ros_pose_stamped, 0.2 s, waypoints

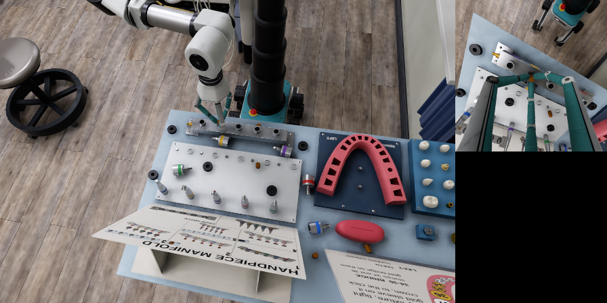R 485 -82 59, 0 0 -100, 0 100 0, 9, tips 0 -10 199, 10 6 199, -9 6 199. Base. Camera 967 117 868, -42 -17 -89, -22 97 -8
pose: {position: {x: 0.4849, y: -0.0817, z: 0.0587}, orientation: {x: 0.000, y: 1.000, z: -0.001, w: 0.000}}
gripper: {position: 0.0092}
thumb: {thumb_x: 0.0000, thumb_y: -0.0101, thumb_z: 0.1993}
index: {index_x: 0.0103, index_y: 0.0057, index_z: 0.1993}
middle: {middle_x: -0.0095, middle_y: 0.0057, middle_z: 0.1989}
base: {forward: 0.0000, left: 0.0000, turn_left: 0.000}

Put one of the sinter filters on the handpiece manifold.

pose: {position: {x: 0.4839, y: -0.0816, z: 0.0520}, orientation: {x: 0.000, y: 1.000, z: 0.000, w: 0.000}}
gripper: {position: 0.0000}
thumb: {thumb_x: 0.0000, thumb_y: -0.0035, thumb_z: 0.1971}
index: {index_x: 0.0018, index_y: 0.0006, index_z: 0.1961}
middle: {middle_x: -0.0025, middle_y: 0.0017, middle_z: 0.1969}
